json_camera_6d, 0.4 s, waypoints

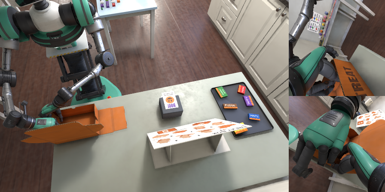R -508 184 937, 2 55 84, 98 -19 10, 9, tips 17 26 124, 25 50 125, 6 50 124, -10 42 58, -22 41 52. L -544 138 968, -13 84 52, 99 10 8, 74, tips 14 1 125, 24 -87 126, 6 -88 125, -10 -41 66, -21 -39 60. Base. Camera 927, -4 -52 -86
{"right": {"position": [-0.508, 0.184, 0.937], "rotation": [-0.212, -0.815, 0.540, 0.977, -0.187, 0.101], "gripper": 0.009, "thumb": [0.017, 0.026, 0.124], "index": [0.025, 0.050, 0.125], "middle": [0.006, 0.050, 0.124], "ring": [-0.010, 0.042, 0.058], "little": [-0.022, 0.041, 0.052]}, "left": {"position": [-0.544, 0.138, 0.968], "rotation": [-0.016, -0.525, 0.851, 0.992, 0.100, 0.080], "gripper": 0.074, "thumb": [0.014, 0.001, 0.125], "index": [0.024, -0.087, 0.126], "middle": [0.006, -0.088, 0.125], "ring": [-0.010, -0.041, 0.066], "little": [-0.021, -0.039, 0.060]}, "base": [0.000, 0.000, 0.000]}

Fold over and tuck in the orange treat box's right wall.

{"right": {"position": [-0.484, 0.178, 0.942], "rotation": [-0.210, -0.816, 0.538, 0.977, -0.187, 0.098], "gripper": 0.000, "thumb": [0.019, 0.065, 0.108], "index": [0.017, 0.030, 0.115], "middle": [0.005, 0.034, 0.115], "ring": [-0.010, 0.042, 0.056], "little": [-0.021, 0.041, 0.051]}, "left": {"position": [-0.513, 0.120, 0.966], "rotation": [-0.101, -0.645, 0.757, 0.993, -0.116, 0.034], "gripper": 0.054, "thumb": [0.016, -0.016, 0.124], "index": [0.024, -0.082, 0.125], "middle": [0.006, -0.084, 0.124], "ring": [-0.010, -0.041, 0.063], "little": [-0.021, -0.039, 0.057]}, "base": [0.000, 0.000, -0.001]}
